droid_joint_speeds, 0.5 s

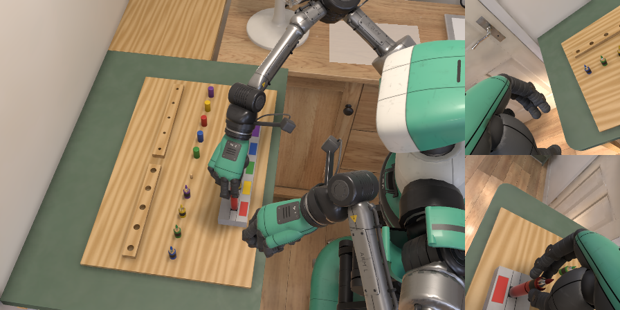R joints 140 28 -118 103 -49 39 160, 485 46 118, 0 1 -100, 23 97 1, 12, tips 15 32 124, 24 57 125, 6 60 126, -9 41 56, -22 41 51. L joints 137 77 -71 132 97 -106 62, 380 249 280, 0 -1 -100, -99 -15 1, 42, tips 15 -18 124, 23 -75 125, 6 -75 125, -10 -40 66, -21 -39 59. Torso joints 150. Base. Camera 387 698 1121, 9 -59 -80, -99 -15 0

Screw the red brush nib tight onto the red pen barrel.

[-0.65, -0.34, 0.61, -0.90, 0.36, 1.33, -1.90, 0.73, 0.000, -0.012, 0.000, 0.000, 0.017, 0.000, 0.000, 0.012, 0.000, -0.001, 0.001, 0.010, -0.001, -0.003, 0.009, 0.00, 0.01, 0.00, 0.00, 0.00, 0.00, 0.00, 0.56, 0.000, 0.000, 0.000, 0.000, 0.000, 0.000, 0.000, 0.000, 0.000, 0.000, 0.000, 0.000, 0.000, 0.000, 0.000, 0.000, 0.000, 0.000, 0.000]
